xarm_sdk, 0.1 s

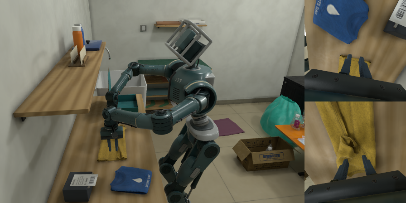R 508 -94 76, 1 1 -100, 100 0 1, 40. L 501 237 129, -1 0 -100, 100 -1 -1, 22. Base. Camera 438 1266 866, -13 -90 -42, -99 14 0
right.set_servo_cartesian([507.7, -93.7, 76.2, 179.6, -0.5, 89.8])
right.set_gripper_position(312)
left.set_servo_cartesian([500.7, 236.8, 129.4, -179.6, -0.1, 89.4])
left.set_gripper_position(172)
base.move(0.0, 0.0, 0.0)

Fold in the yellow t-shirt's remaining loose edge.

right.set_servo_cartesian([507.8, -90.7, 59.2, 179.7, -0.5, 89.8])
left.set_servo_cartesian([500.6, 236.7, 129.1, -179.5, -0.1, 89.4])
base.move(-0.2, 0.0, 0.0)
